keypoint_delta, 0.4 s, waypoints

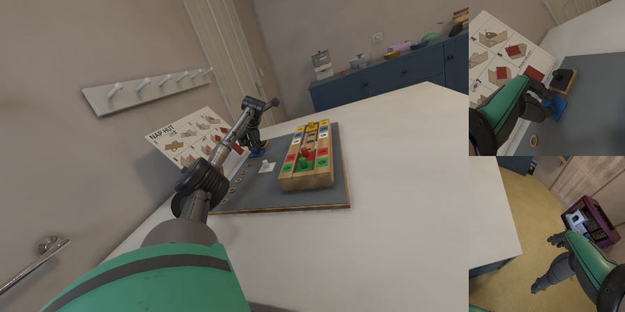R 287 33 -39, 0 100 0, 94 0 33, 96, tips 15 -12 123, 21 106 124, 4 106 125, -13 107 122, -28 104 102. L -11 254 771, -7 99 11, 45 13 -88, 13, tips 15 -31 125, 24 -59 126, 7 -59 126, -10 -40 66, -21 -38 59. Base. Head 72 11. Camera 291, -13 30 94, 92 38 0

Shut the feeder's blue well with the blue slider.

R500500500 L500471500495499511507502489t501485495i499507497m499507496r500500497l501499498 B500500500
